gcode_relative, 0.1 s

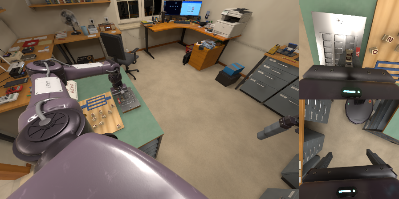R 386 -218 381, 0 0 -100, 0 100 0, 110. L 417 526 54, 0 -1 -100, -89 46 -1, 18. Base. Head 35 50. Camera 117 45 663, 52 37 -77, 57 -82 0

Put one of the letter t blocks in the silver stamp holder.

T2 G91 G1 X0.3 Y-0.8 Z-1.2 A0.0 B0.0 C0.0 S10.3
